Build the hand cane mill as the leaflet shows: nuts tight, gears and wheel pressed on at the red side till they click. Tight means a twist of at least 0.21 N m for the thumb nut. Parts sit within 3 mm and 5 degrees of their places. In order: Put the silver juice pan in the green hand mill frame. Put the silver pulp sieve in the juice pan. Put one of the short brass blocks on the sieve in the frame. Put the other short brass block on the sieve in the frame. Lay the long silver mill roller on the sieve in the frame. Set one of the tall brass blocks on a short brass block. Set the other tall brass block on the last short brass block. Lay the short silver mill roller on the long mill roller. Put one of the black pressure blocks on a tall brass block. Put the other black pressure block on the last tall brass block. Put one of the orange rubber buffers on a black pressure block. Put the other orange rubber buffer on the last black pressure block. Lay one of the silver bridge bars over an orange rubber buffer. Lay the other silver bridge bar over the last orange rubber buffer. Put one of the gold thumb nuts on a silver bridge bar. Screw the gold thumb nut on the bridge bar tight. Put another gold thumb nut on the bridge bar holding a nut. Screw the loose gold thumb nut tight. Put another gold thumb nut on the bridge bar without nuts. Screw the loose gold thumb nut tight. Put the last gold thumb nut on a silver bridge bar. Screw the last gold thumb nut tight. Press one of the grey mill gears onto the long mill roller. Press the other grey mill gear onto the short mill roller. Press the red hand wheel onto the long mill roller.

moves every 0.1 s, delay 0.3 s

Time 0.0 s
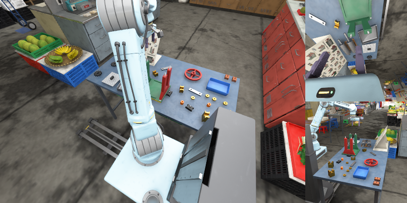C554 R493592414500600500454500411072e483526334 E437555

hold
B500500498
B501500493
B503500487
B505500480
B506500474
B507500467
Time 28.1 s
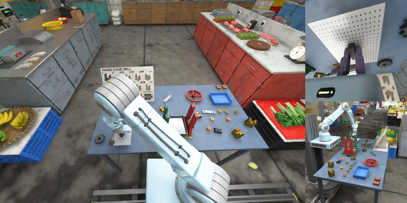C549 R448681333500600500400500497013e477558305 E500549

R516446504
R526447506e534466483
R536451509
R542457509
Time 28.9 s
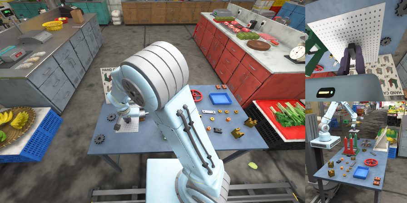C549 R466641337499600501400499497013e501533293 E500549

R557479513
R559480513
R559482513
R558483513
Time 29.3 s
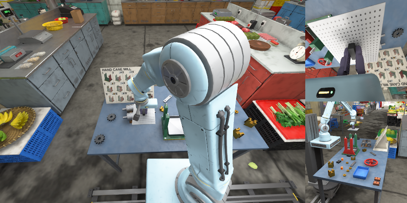C549 R490629342500600501400500497013e518524289 E500549

R559484513
R559488514
R557499514
R554511513
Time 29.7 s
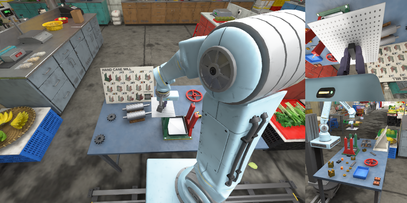C549 R515621348500600501400500497013e531520285 E500549

R536529508
R518544504500501500500
R505551501
R501551500
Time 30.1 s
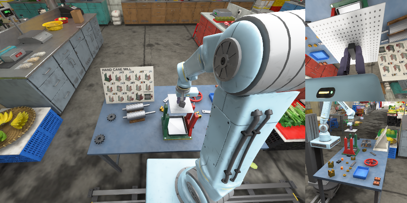C549 R539623353500600501400500497013e537520288 E500549

R499550500
R499550500
R500550500
R500550499
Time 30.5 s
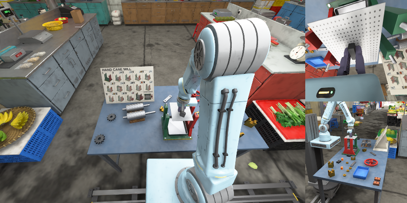C549 R542645354499600500400499498013e535526304 E500549

R499543500
R499534500
R499521500
R500512500
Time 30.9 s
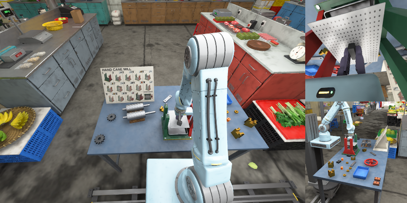C549 R542666354499600500400499498013e536537322 E500549

R500506500
hold
hold
hold
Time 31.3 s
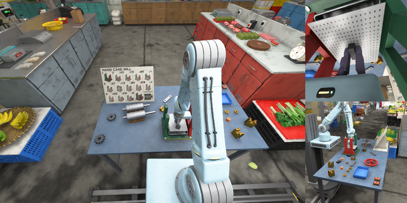C549 R541675354499600501400499498013e538545331 E500549

hold
R500505499500499499500
R500510498
R500512499500499500500
R500511499
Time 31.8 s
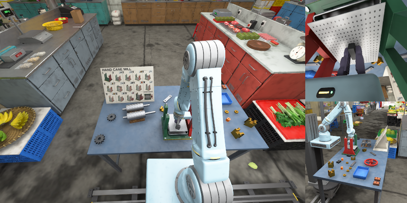C549 R541676354499600501400499498013e538545332 E500549

R500514500
R500516500
R500514500
R500510500
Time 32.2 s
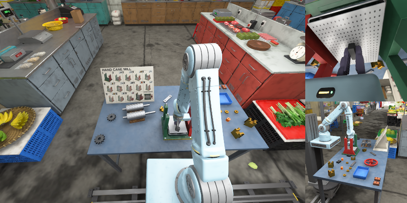C549 R541681353500600501400500497013e539549335 E500549

R500505500
hold
hold
R500501500500500500515
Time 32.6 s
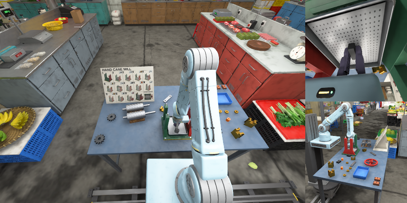C549 R541686353500600501400500497013e541554340 E500549

R500501500500500500508
hold
hold
hold
hold
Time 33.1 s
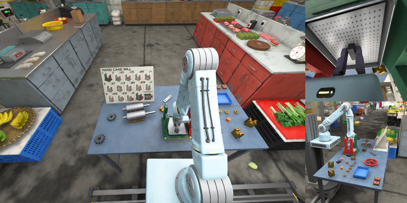C549 R541686353500600501400500497021e541554340 E500549

R499500500
hold
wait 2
R500489500
R500477500500500500523
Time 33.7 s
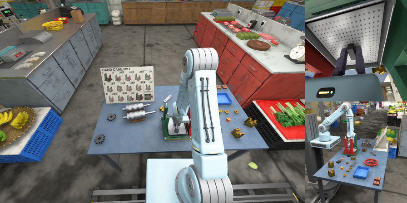C549 R541686353500600501400500497021e541554340 E500549

R500468499
R500465500
R500460500e486471466
R500455500
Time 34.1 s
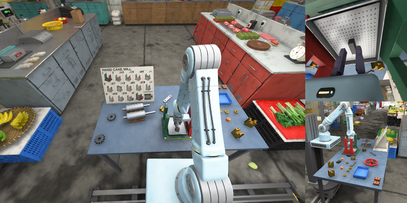C549 R541680353500600501400500497029e540550337 E500549

R499451500
R500451500
R500451500
R501451501499500500500
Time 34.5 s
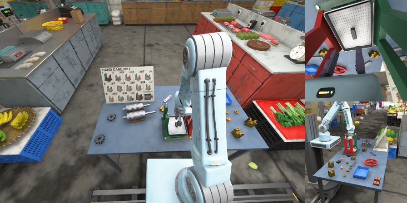C549 R541661353500600501400500497044e535537322 E500549

R506452507496499499500
R514457515491498497500
R525474527487496496500
R535490538483495495500
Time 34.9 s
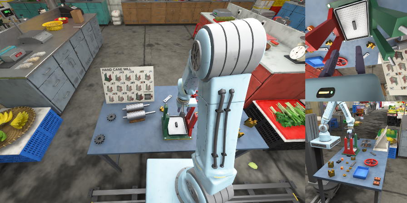C549 R541640354500600500400500497044e534526304 E500549

R539505543481495494500
R540514542480495494500
R539521540479494495500
R538527538478494496500
